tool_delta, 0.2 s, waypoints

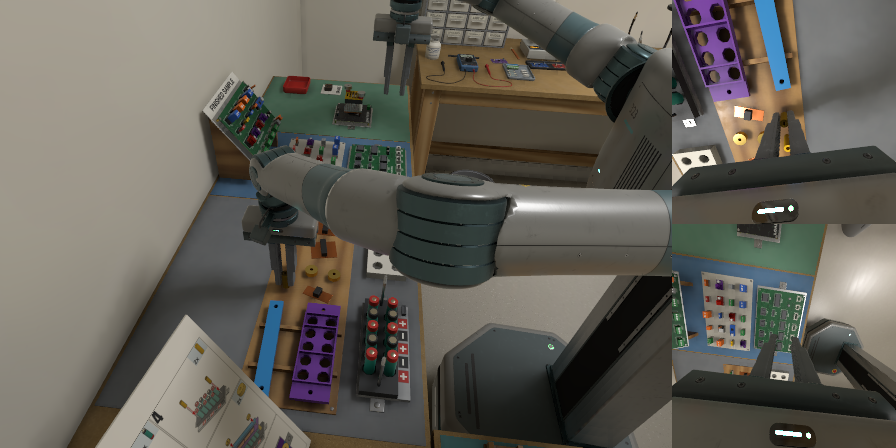R 159 435 1000, -1 100 -1, 99 1 -11, 28. L -84 640 551, 0 100 0, -99 0 11, 14. Base. Camera 669, 2 67 75, 100 -3 0

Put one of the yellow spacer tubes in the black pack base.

R500500500 L500499486500500500486 B500500500
